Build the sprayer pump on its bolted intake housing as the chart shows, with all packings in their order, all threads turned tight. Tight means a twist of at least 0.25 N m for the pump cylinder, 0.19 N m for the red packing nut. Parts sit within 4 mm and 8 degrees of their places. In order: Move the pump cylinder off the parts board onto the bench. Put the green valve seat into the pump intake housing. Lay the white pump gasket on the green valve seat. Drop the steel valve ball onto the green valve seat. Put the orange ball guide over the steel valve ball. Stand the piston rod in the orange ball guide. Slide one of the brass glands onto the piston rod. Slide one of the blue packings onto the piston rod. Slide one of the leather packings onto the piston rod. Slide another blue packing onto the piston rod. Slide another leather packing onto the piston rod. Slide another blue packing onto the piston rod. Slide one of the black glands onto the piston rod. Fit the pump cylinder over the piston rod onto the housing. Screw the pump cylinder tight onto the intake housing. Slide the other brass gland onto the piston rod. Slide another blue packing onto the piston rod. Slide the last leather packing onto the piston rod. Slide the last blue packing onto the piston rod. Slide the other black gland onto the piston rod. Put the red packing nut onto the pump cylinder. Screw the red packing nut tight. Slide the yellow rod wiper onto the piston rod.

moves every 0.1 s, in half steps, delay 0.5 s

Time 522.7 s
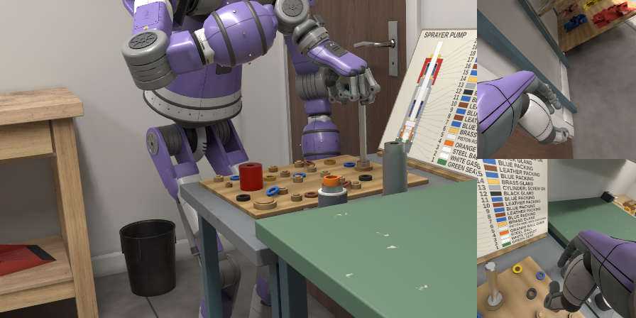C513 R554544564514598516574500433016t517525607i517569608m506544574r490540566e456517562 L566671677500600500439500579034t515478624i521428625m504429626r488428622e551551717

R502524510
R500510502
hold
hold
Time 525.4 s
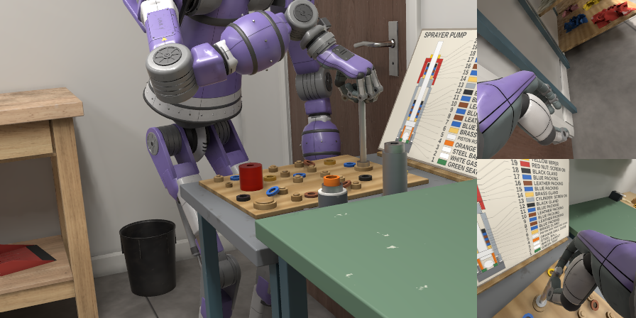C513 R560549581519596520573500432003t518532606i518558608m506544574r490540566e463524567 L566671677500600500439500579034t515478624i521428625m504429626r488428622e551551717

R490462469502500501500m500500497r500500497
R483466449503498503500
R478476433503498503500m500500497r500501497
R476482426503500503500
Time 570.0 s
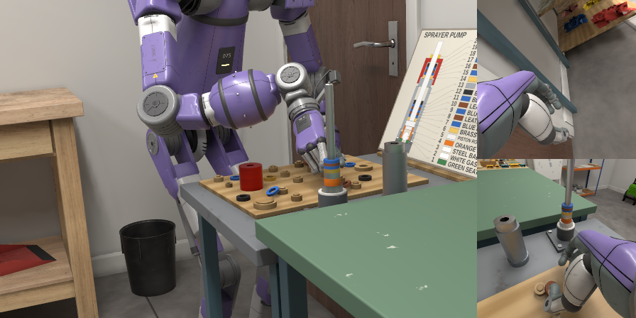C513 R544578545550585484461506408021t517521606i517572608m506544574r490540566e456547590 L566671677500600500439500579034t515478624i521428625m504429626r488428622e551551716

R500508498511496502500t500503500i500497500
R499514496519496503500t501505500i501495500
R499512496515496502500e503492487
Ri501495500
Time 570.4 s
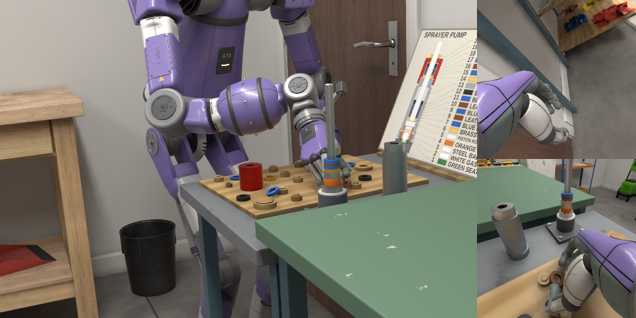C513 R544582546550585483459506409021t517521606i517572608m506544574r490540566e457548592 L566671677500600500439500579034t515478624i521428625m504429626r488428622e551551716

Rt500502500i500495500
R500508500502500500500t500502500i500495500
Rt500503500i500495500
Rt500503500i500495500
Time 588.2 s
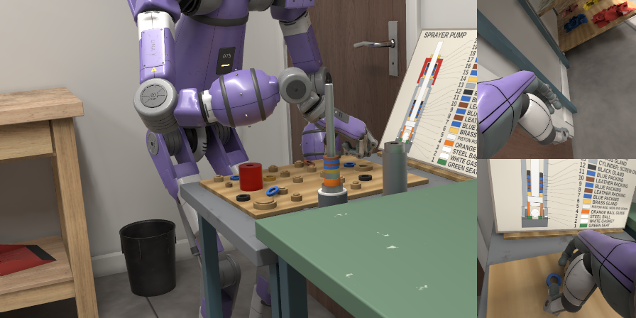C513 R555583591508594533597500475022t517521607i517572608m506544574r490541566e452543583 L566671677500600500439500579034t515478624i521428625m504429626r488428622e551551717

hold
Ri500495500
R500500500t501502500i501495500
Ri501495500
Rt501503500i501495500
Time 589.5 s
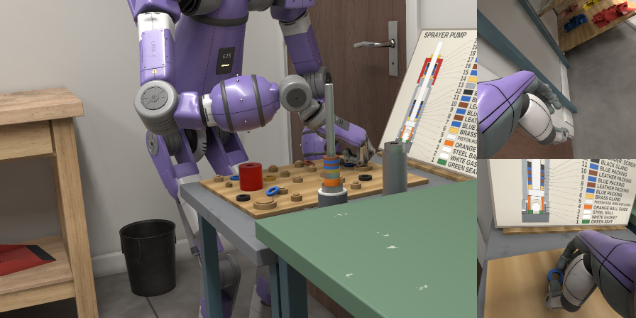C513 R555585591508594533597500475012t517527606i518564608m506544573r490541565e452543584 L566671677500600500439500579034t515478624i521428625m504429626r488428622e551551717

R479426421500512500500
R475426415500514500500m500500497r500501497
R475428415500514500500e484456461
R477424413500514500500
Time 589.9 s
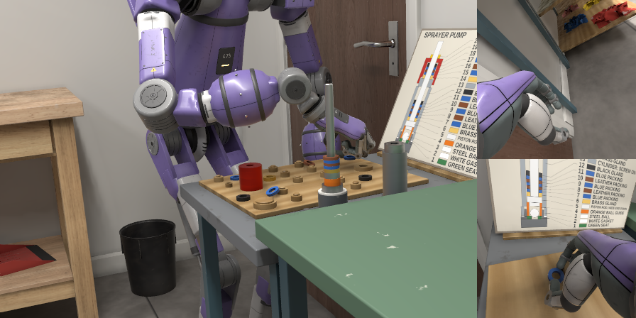C513 R554577588509594533596500473011t518528607i518564609m506544569r490541561e451540580 L566671677500600500439500579034t515478624i521428625m504429626r488428622e551551717

R477428415500512502500i501493496m500501498r500501498
R477426415500512500500
R476428417500514500500
R475426415500514500500
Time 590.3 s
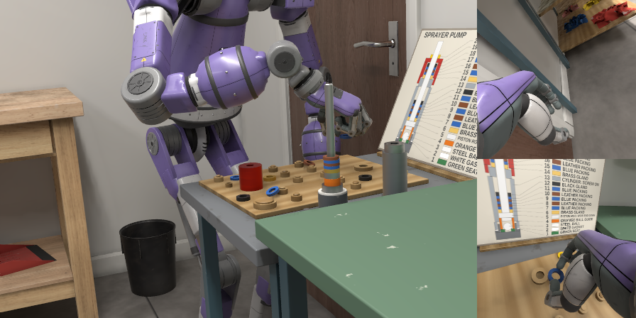C513 R549561571513594532593500464011t518528607i518564609m506544566r490541558e447532572 L566671677500600500439500579034t515478624i521428625m504429626r488428622e551551717

R478428417500514500500
R478428417498514500500
R475430414498514500500
R473440408500514500500
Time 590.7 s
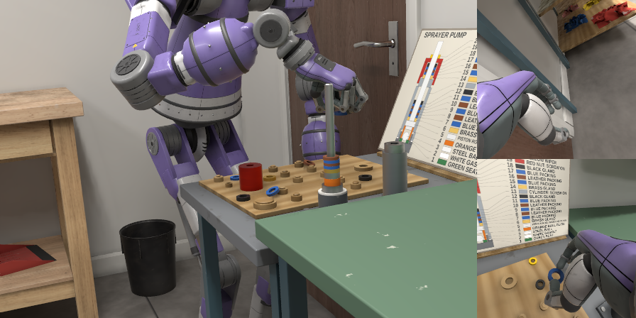C513 R544546553515594531590500456012t518528607i517564608m506545564r490542556e446523566 L566671677500600500439500579034t515478624i521428625m504429626r488428622e551551717

R471456400500514500500
R472478396500514500500
R473500399498514500500
R478514419498510500500
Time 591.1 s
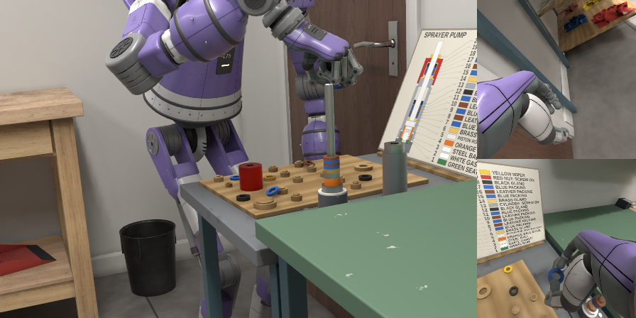C513 R538529534519594528584500446012t518528607i518564608m506545564r490542556e447515561 L566671677500600500439500579034t515478624i521428625m504429626r488428622e551551717

R484518442498506500500
R492512469500504500500
R498506490
R500502500
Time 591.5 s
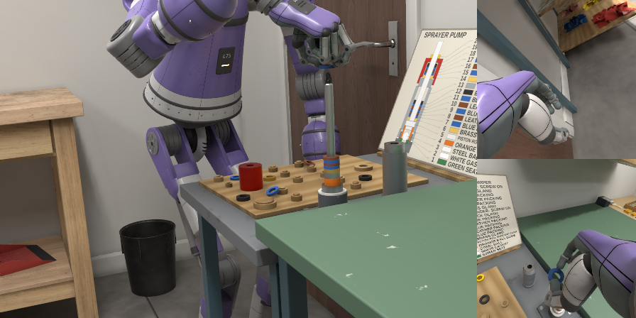C513 R533523515521594528579500438012t518528607i518564608m506545564r490542556e450508557 L566671677500600500439500579034t515478624i521428625m504429626r488428622e551551717

hold
hold
R506502509
R513504518
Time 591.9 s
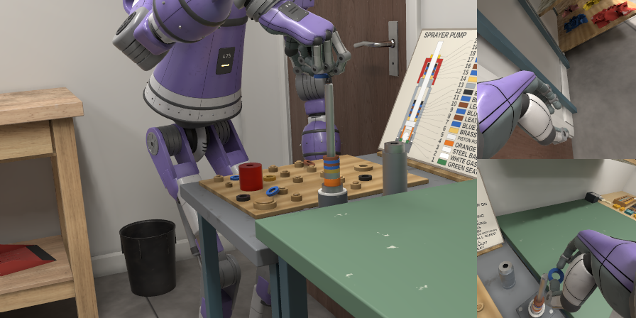C513 R530526504522594527576500435012t518528607i518564608m506545564r490542556e452506557 L566671677500600500439500579034t515478624i521428625m504429626r488428622e551551717

R515506519
R512508514
R508510506
R503514503
R500518500
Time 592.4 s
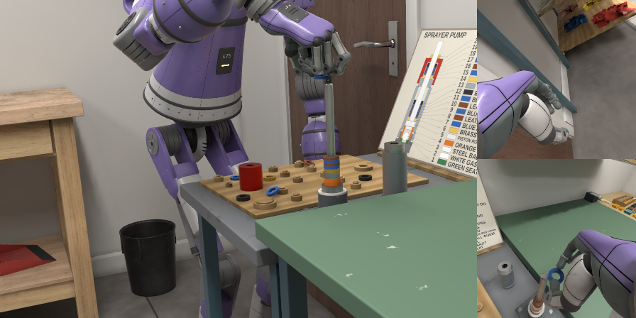C513 R531526505522594526576500435012t518528607i518564608m506545564r490542556e452507557 L566671677500600500439500579034t515478624i521428625m504429626r488428622e551551717

R500522500
R500532500
R500546500501500498500
R500568498505500495500t498504498m500500499r500501500
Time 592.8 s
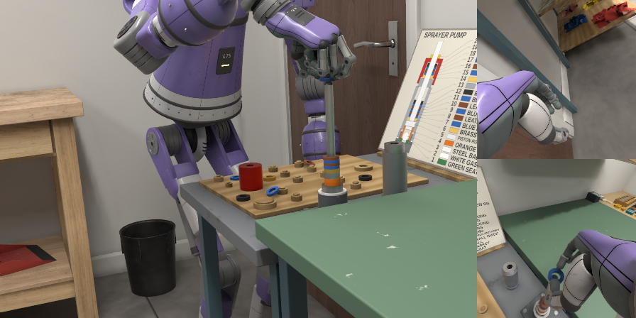C513 R533528508522594526576500435012t518528607i518564608m506545564r490542556e452509558 L566671677500600500439500579034t515478624i521428625m504429626r488428622e551551717

R500582498507500494500
R500590500
R500582500e499524513
R500564500
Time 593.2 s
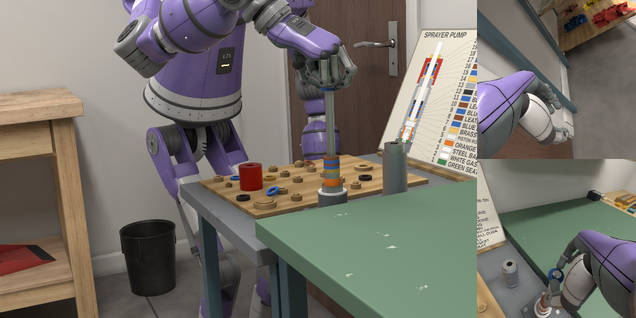C513 R533534508522594526576500435012t518528607i518564608m506545564r490542556e451512559 L566671677500600500439500579034t515478624i521428625m504429626r488428622e551551717

R498540499
R500520500
hold
hold
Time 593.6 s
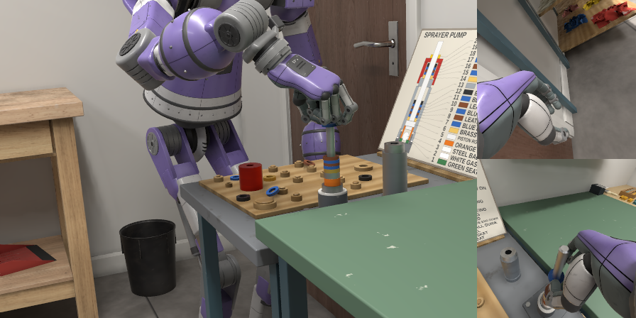C513 R533553508525592530576500435012t517528607i518564608m506545563r490543556e452518562 L566671677500600500439500579034t515478624i521428625m504429626r488428622e551551717

hold
R500502500t500502499i501496499
R500504500t499500500i500499500
Rt500499500i500501500
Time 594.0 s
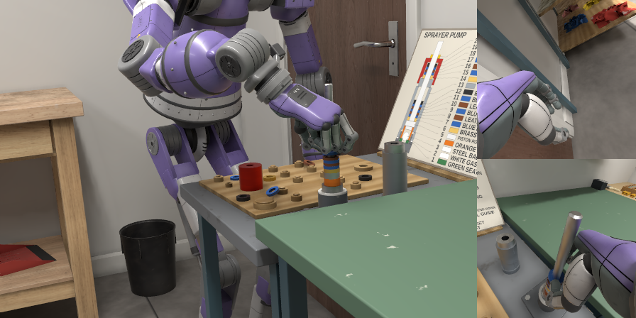C513 R533558508525592529576500435012t517528607i518564608m506545563r490543556e452520563 L566671677500600500439500579034t515478624i521428625m504429626r488428622e551551717

Rt500498500i500502500
R492498492t500497500i500503500
R483496481t500493501i499508500m500499505r500498504
R466492471t500495500i499506499m500498507r500499505
R452494473500498500500t500497499m500499508r500499505
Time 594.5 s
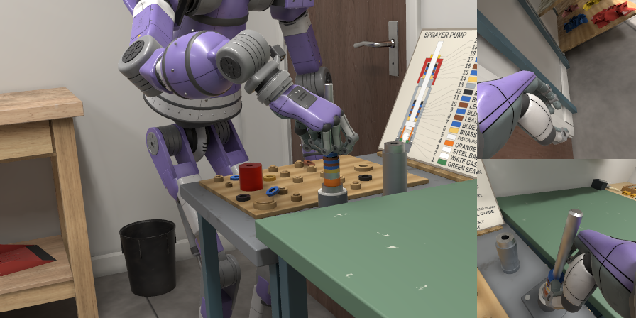C513 R533558508525592529576500435013t516527607i518564608m506545563r490543556e452520563 L566671677500600500439500579034t515478624i521428625m504429626r488428622e551551717

R439508505498494500500m500500506r500499505
R435526545498492500500m500500504r500499505
R433536570499490502500m500500503r500499504
R438536575499490502500
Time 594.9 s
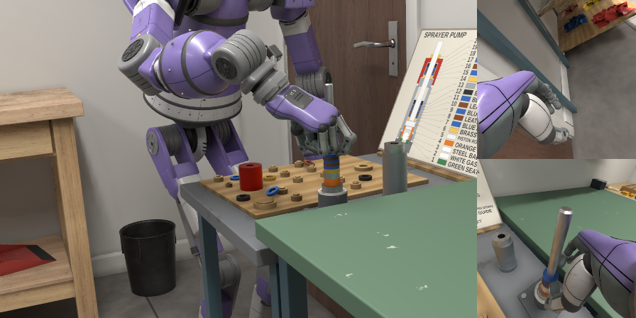C513 R528557504525592530576500435021t517521608i517572608m506543568r490542560e452518562 L566671677500600500439500579034t515478624i521428625m504429626r488428622e551551717

R440538576499490502500
R441540578500490500500
R440540576500490500500
R442540576499490502500e421486538
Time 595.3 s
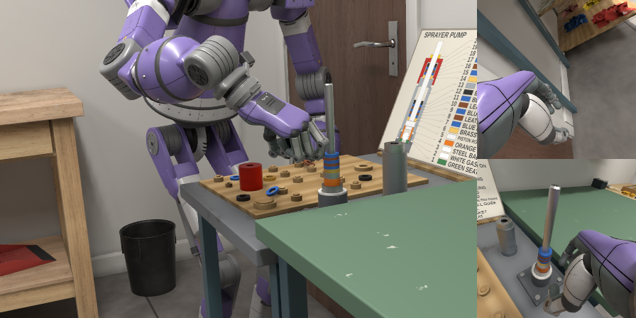C513 R516562511523593529579500439022t517521607i517572607m506543573r490541565e437522566 L566671677500600500439500579034t515478624i521428625m504429626r488428622e551551717

R450542566499492502500e436484532
R459548553500492500500e453490528
R475548533e479504522
R487540515
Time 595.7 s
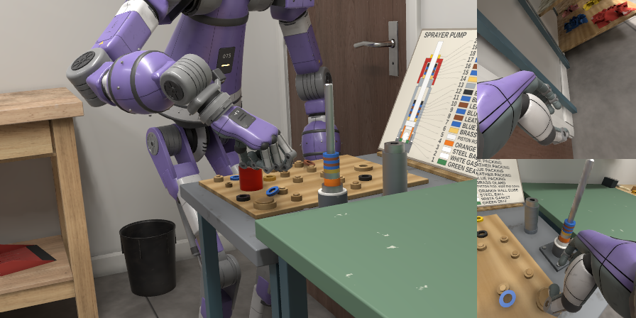C513 R502571529520594529584500445022t517521607i517572607m506543574r490541566e419524575 L566671677500600500439500579034t515478624i521428625m504429626r488428622e551551717

R497522503
R500510500500500502500
hold
hold
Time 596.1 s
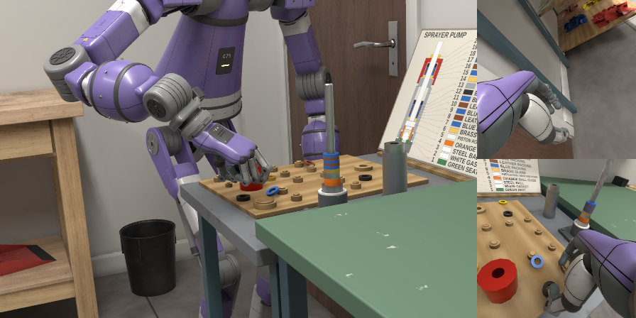C513 R495579539518594529586499449022t517521607i517572607m506543574r490541566e408522582 L566671678500600500439500579034t515478624i521428625m504429626r488428622e551551717

R500506500t500503500i500497500
R500512500t501505500i501495500
R500512500
Ri501495500
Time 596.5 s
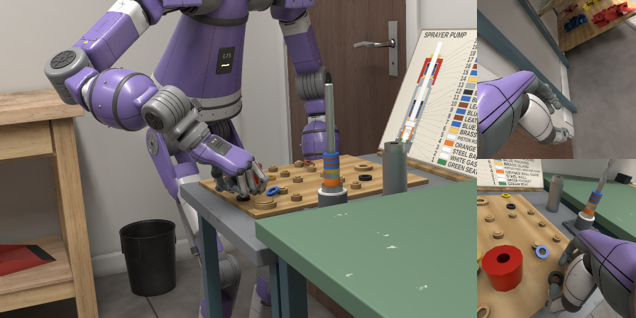C513 R495582539517594530586500449022t517521607i517572607m506543574r490541566e409523582 L566671677500600500439500579034t515478624i521428625m504429626r488428622e551551717

Rt500502500i500495500
Rt500502500i500495500
Rt500503500i500495500
Rt500499500i500499500
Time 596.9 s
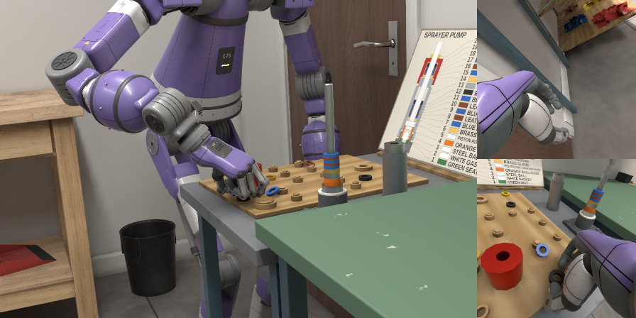C513 R495584539517594530586500449016t517525607i517568607m506543574r490541566e409524583 L566671677500600500439500579034t515478624i521428625m504429626r488428622e551551717

Rt500502498i501497498m500500499r500500499
R498498500t500505497i501495497m500500497r500500497
R500490500
R500476498t500506498i501494498m500500497r500500497
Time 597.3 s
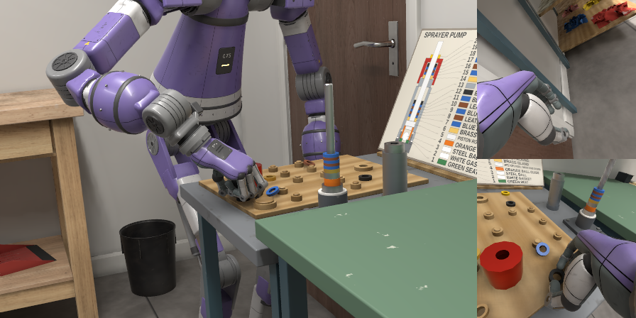C513 R495584539517594530586500449012t517526607i518563608m506543574r490541566e410524583 L566671677500600500439500579034t515478624i521428625m504429626r488428622e551551717

R495452487t500505498m500500497r500500497
R489430472500502500500i501493497m500500497
R502420456500504500500m500500497r500500497
R520422448500506500500
R538424445500506500500m500500497r500501497
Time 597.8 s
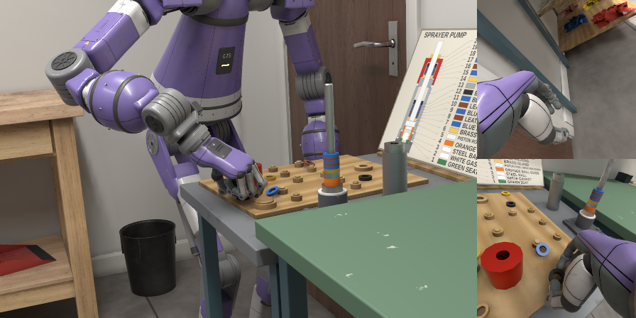C513 R495582539517594529586500449011t518528607i518564608m506543571r490541563e409523582 L566671677500600500439500579034t515478624i521428625m504429626r488428622e551551717

R546426445500506500500
R553428446500508500500m500500497r500501498
R555428445500508500500
R555430447500508500500m500501498r500501499
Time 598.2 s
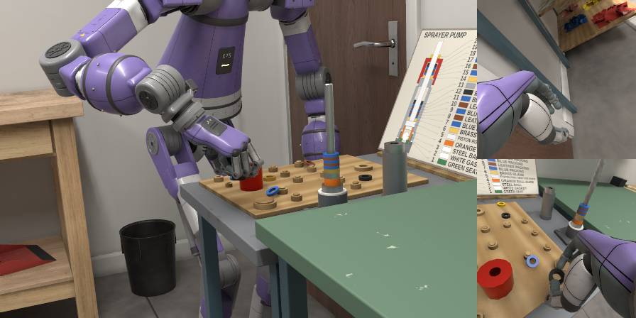C513 R495567531518594529585500447011t518528607i518564608m506543567r490541559e410518577 L566671677500600500439500579034t515478624i521428625m504429626r488428622e551551717

R555428447500508500500
R557428447498508500500
R556430451498506500500
R564430458500506498500
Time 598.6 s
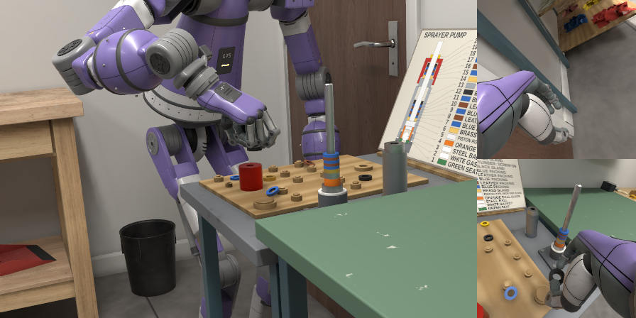C513 R505551520519594528582500443011t518528607i518564608m506543564r490542557e422517569 L566671677500600500439500579034t515478624i521428625m504429626r488428622e551551717

R564436468500508500500
R557450482
R543468498498504500500
R521486503
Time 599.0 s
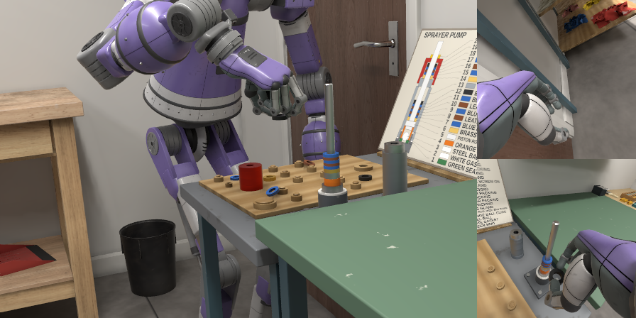C513 R517536508521594527579500439012t518528607i518564608m506544563r490543556e439512561 L566671677500600500439500579034t515478624i521428625m504429626r488428622e551551717

R507496502
hold
hold
R506500509
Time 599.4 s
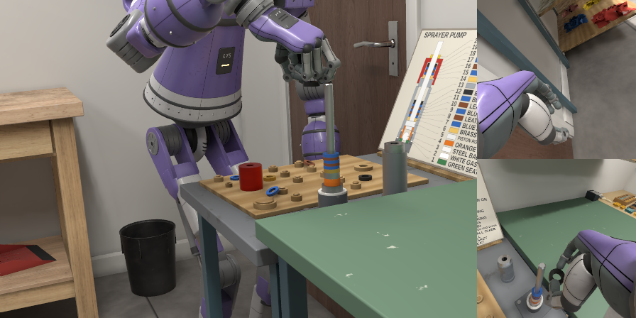C513 R528526504521594527577501436012t518528607i518564608m506544563r490543556e451506557 L566671677500600500439500579034t515478624i521428625m504429626r488428622e551551717

R514502517
R517506519
R514508515
R508510508
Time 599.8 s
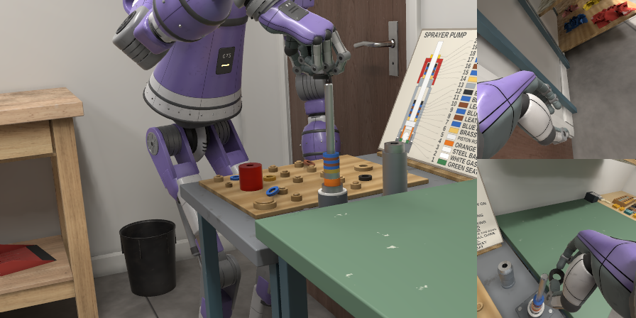C513 R530525504522594526576500435012t518528607i518564608m506544563r490543556e452506557 L566671677500600500439500579034t515478624i521428625m504429626r488428622e551551717

R503512503
R500516500
R500518500
R500526500
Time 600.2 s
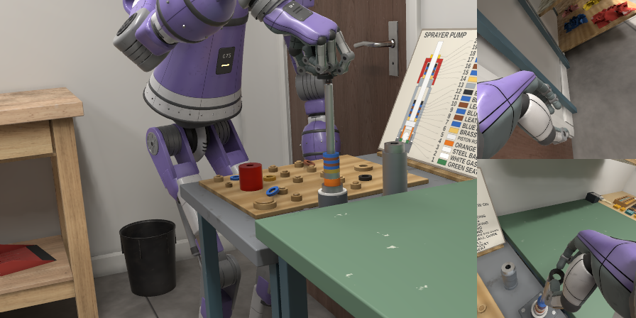C513 R532526507522594526576500435012t518528607i518564608m506544563r490543556e452507557 L566671677500600500439500579034t515478624i521428625m504429626r488428622e551551717

R500538500501502498500
R498560500505502495500
R498580499507500494500
R500590498505500497500
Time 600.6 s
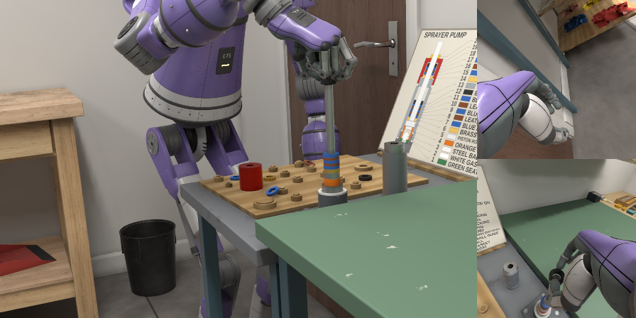C513 R533530508522594526576500435012t518528607i518564608m506544563r490543556e452509558 L566671677500600500439500579034t515478624i521428625m504429626r488428622e551551717

R502584500
R500566502
R500542500e497510505
R500520498
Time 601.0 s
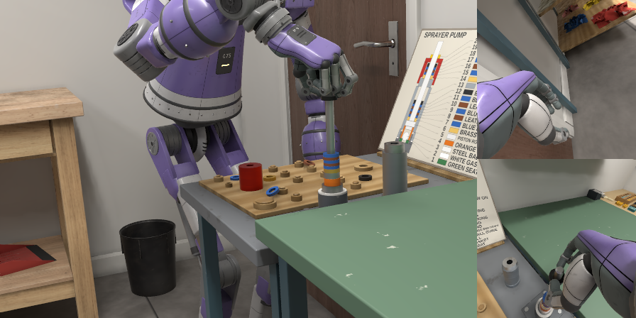C513 R533539508524593528576500435012t518528607i518564608m506544563r490543556e451514560 L566671677500600500439500579034t515478624i521428625m504429626r488428622e551551717

hold
hold
hold
R500502500t500502499i501496499
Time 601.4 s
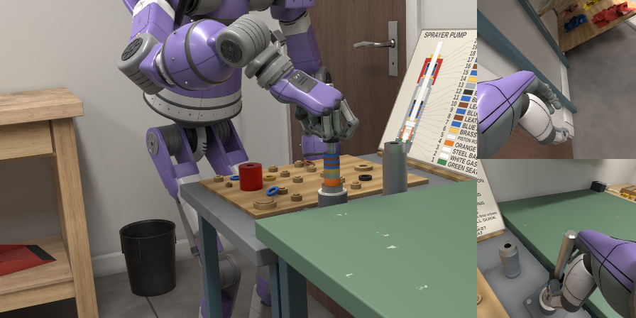C513 R533555508525592530576500435012t518528607i518564608m506544563r490543556e452519563 L566671677500600500439500579034t515478624i521428625m504429626r488428622e551551717

R500504500t499500500i500499500
Rt500499500i500501500
Rt500498500i500502500
R492498492t500497500i500503500
R483496481t499493501i499508500m500499505r500499504
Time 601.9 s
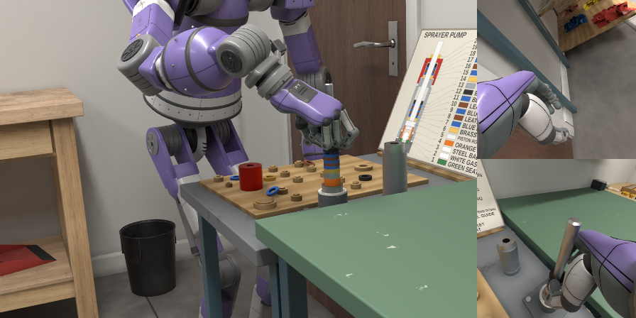C513 R533556508525592529576500435012t518528607i518564608m506544563r490543556e451519563 L566671677500600500439500579034t515478624i521428625m504429626r488428622e551551717

R477492473t499495500i499507499m500499507r500498506
R477490473t499498499m500499508r500497507
R486492483m500500506r500499505
R494498493m500500504r500500504
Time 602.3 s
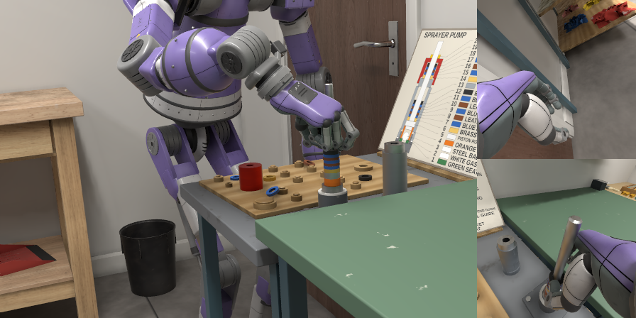C513 R532556507525592529576500435015t517525607i518566609m506544563r490543556e452519563 L566671677500600500439500579034t515478624i521428625m504429626r488428622e551551717

hold
hold
Rm500500501
Rt501498504i500503506m500500505
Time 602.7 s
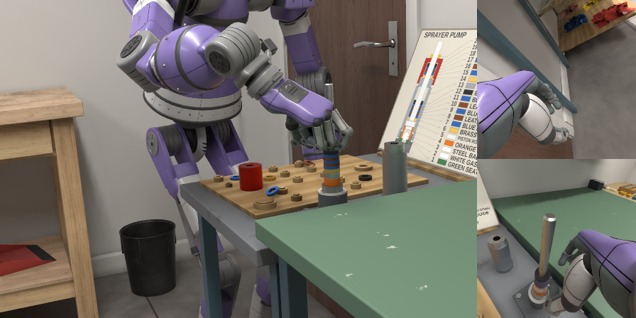C513 R528555503525592529576500435021t516521607i517573608m506543572r490540563e452517561 L566671677500600500439500579034t515478624i521428625m504429626r488428622e551551717

Rt501490513i501513515m499502521
Rt501478517i503525516m498522542
Rt500471512i505526510m499555545
Rt501476504i505515503m501554529
Rt498487499i504505500m502541508
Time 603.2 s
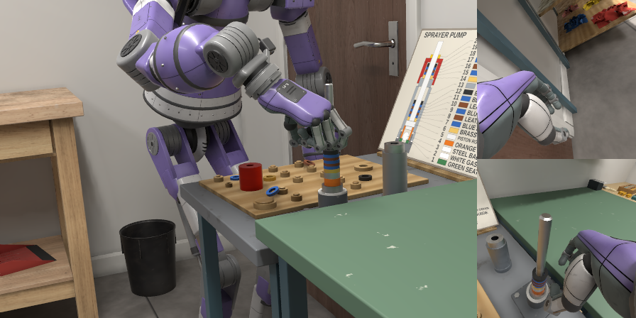C513 R528555503525592529576500435023t517521609i516575612m506543577r490540566e452517561 L566671677500600500439500579034t515478624i521428625m504429626r488428622e551551717

Ri503503499m501518500
hold
Rt499501501i501500500m500499500
R500486500t499511501i500494500m500492499
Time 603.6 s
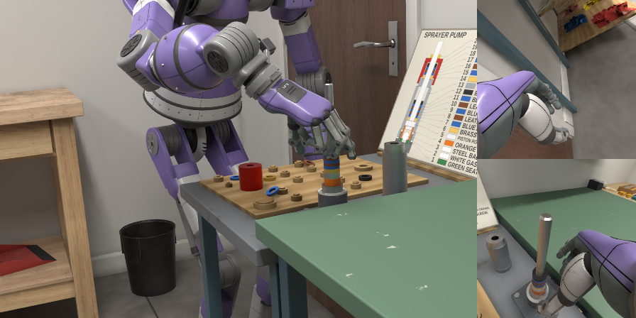C513 R528555503525592529576500435088t517493624i521603625m505588626r490540566e452517561 L566671677500600500439500579034t515478624i521428625m504429626r488428622e551551717

R500466500500498500500t499517501i500489500m500489499
R502438500t500512501i500489500m500488500
R502412501498498500500t500507501i500490500m500487501
R504392501498498500500t500502499i500488500m500487501
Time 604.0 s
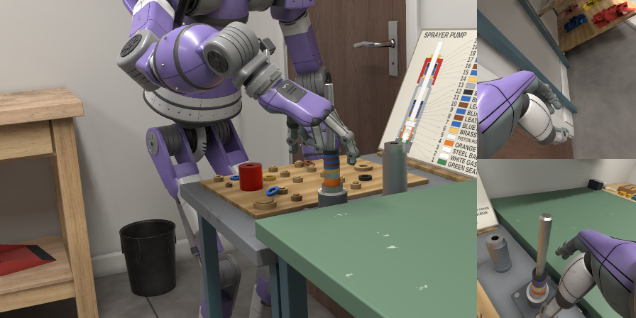C513 R528555503525592530576500435096t515489623i524603625m506604625r490540566e452517561 L566671677500600500439500579034t515478624i521428625m504429626r488428622e551551717

R503392503t500501498i500489500m500489500
R503390503500498500500t500506499i500496500m500495500
R502390501498496500500t500509500i500496500m500497500
R514396507494492501500t500499500i500499500m500499500
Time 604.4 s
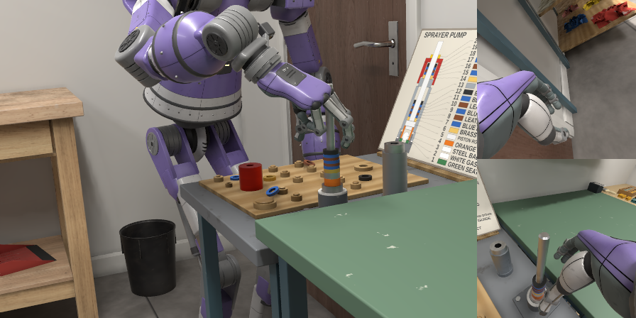C513 R529540503525593529576500436070t515504626i524589626m506588626r490540566e451513559 L566671677500600500439500579034t515478624i521428625m504429626r488428622e551551717

R529416518493488504500t500502500i500495500m500496499r500500499
R544460530487482507500i500499500m500499500r500500501
R559518539483476508500t500503500
R564564542482474509500t500504500r500500501e525524508
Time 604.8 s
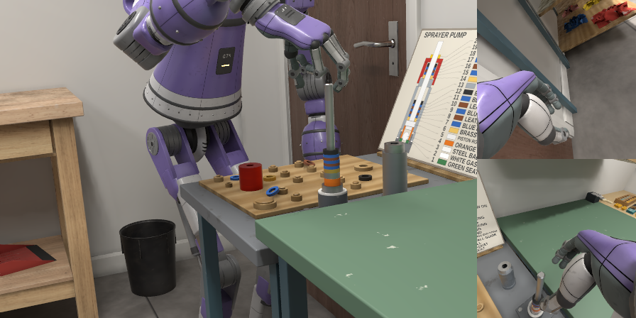C513 R529517503524593528578499437055t515510625i524580626m506580626r490540566e453503556 L566671677500600500439500579034t515478624i521428625m504429626r488428622e551551717

R561578541483474508500t500501500i500499500m500499500
R559582541483476508500t500505499i500497499m500497499r500500498
R562586542483476508500t500503500i500500499m501500500r500499500
R561584541481476507500i500501500m500501500
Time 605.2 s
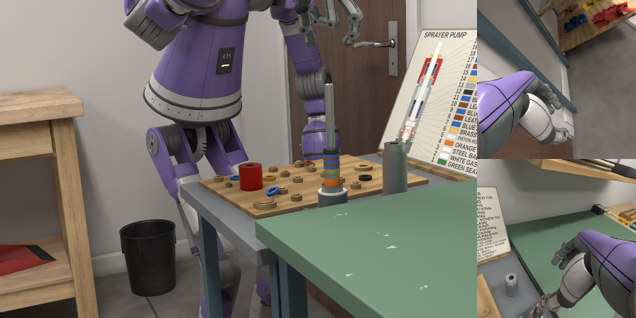C513 R539514509515596522586498449053t515511625i524579626m506579626r490540566e460498555 L566671677500600500439500579034t515478624i521428625m504429626r488428622e551551717

R559584539483476506500r500500501
R552582537485478506500m500501500
R545580532487482505500
R532568521491488504500
